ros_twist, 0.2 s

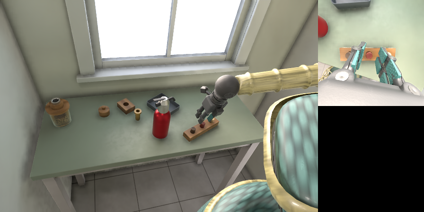R 547 -278 907, 29 -4 -96, -11 -99 0, 37. Camera 76 260 1560, 63 -39 -67, -46 -88 8

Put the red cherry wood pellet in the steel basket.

twist: {linear: {x: 0.019, y: -0.002, z: -0.069}, angular: {x: 0.00, y: 0.00, z: 0.00}}
gripper: {position: 0.037}
